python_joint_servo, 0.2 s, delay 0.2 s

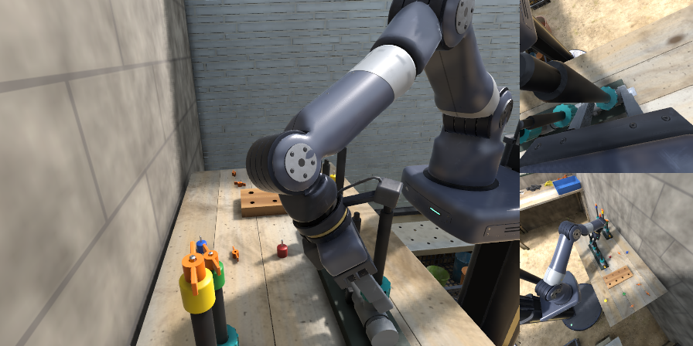R joints -32 63 50 21 94 36, 453 343 94, -55 7 -83, 13 99 0, 49. Torso joints 514. Base. Camera 628 636 401, -7 -92 -39, -99 10 -4
arm.servo_j([-0.564, 1.106, 0.866, 0.367, 1.643, 0.626])
arm.gripper.move(0.049)
torso.move(0.514)
base.move(0.000, 0.000, 0.000)

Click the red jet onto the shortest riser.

arm.servo_j([-0.560, 1.105, 0.848, 0.370, 1.658, 0.635])
